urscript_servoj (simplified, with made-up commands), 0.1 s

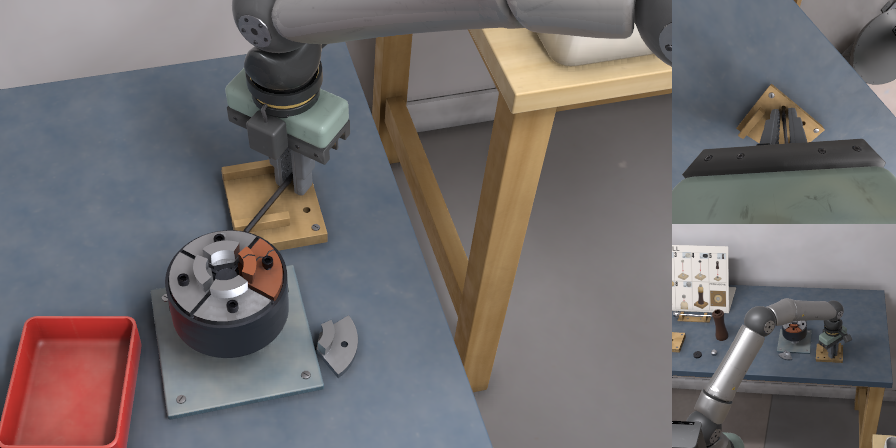R joints 33 46 -13 75 7 61 -89, 510 -413 30, -4 -4 -100, -70 72 0, 12. Torso joints 469. Camera 638 255 768, -16 -62 -77, -97 24 1
servoj([0.5702, 0.8005, -0.2202, 1.3041, 0.1193, 1.0595, -1.5547])
rq_move(227)
set_torso([0.469])

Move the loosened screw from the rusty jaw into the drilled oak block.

servoj([0.5705, 0.7977, -0.2202, 1.3031, 0.1190, 1.0629, -1.5547])
rq_move(210)
